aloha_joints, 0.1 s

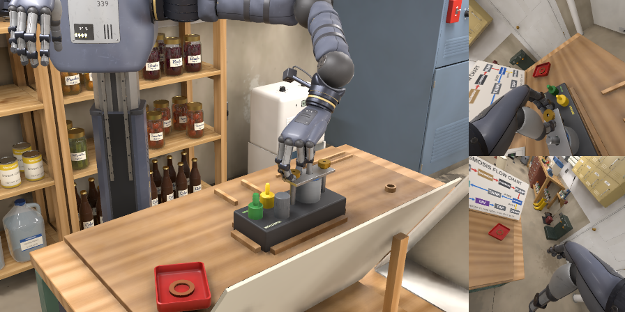R joints 113 21 -88 105 -103 91 -96, 506 -5 1224, 0 0 -100, 100 0 0, 96, tips 15 -12 123, 21 106 124, 4 106 125, -13 107 122, -28 104 102. L joints 80 78 -93 83 120 -51 -55, 517 458 978, -1 1 -100, -70 71 1, 18, tips 16 -30 124, 24 -63 126, 6 -64 125, -10 -42 57, -22 -42 51. Torso joints 764. Base. Camera 1510 294 1445, -92 4 -40, 4 100 0
[1.390, 1.369, -1.631, 1.443, 2.086, -0.894, -0.955, 0.19, 0.016, -0.030, 0.124, 0.024, -0.063, 0.126, 0.006, -0.064, 0.125, -0.010, -0.042, 0.057, -0.022, -0.042, 0.051, 1.970, 0.371, -1.530, 1.839, -1.804, 1.584, -1.680, 1.00, 0.015, -0.012, 0.123, 0.021, 0.106, 0.124, 0.004, 0.106, 0.125, -0.013, 0.107, 0.122, -0.028, 0.104, 0.102, 0.764, 0.000, 0.000, 0.000]

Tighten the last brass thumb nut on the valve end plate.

[1.354, 1.237, -1.562, 1.203, 2.228, -1.223, -1.457, 0.03, 0.016, -0.048, 0.118, 0.022, -0.053, 0.123, 0.006, -0.055, 0.122, -0.010, -0.043, 0.056, -0.021, -0.041, 0.052, 1.971, 0.372, -1.530, 1.840, -1.803, 1.584, -1.680, 1.00, 0.015, -0.012, 0.123, 0.021, 0.106, 0.124, 0.004, 0.106, 0.125, -0.013, 0.107, 0.122, -0.028, 0.104, 0.102, 0.764, 0.000, 0.000, 0.000]
